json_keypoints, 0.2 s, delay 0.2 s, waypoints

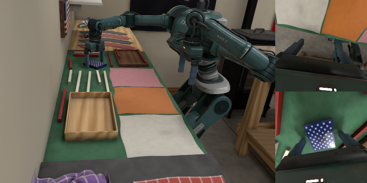R 545 -132 21, -1 0 -100, -70 -72 0, 110. L 219 420 172, 0 0 -100, 0 -100 0, 110. Base. Camera 582 1309 535, -18 -88 -43, -98 17 8
{"right": {"points": [545.9, -132.4, 140.9, 590.4, -85.7, 20.6, 499.9, -179.1, 21.2]}, "left": {"points": [218.5, 420.8, 292.4, 219.0, 355.3, 172.6, 219.0, 485.3, 172.1]}, "base": [0.0, 0.0, 0.000]}

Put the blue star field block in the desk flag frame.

{"right": {"points": [546.8, -133.1, 141.7, 588.2, -87.0, 21.5, 502.2, -177.7, 22.1]}, "left": {"points": [219.0, 420.3, 292.3, 219.0, 355.3, 172.4, 219.0, 485.3, 172.3]}, "base": [0.2, 0.1, -0.001]}
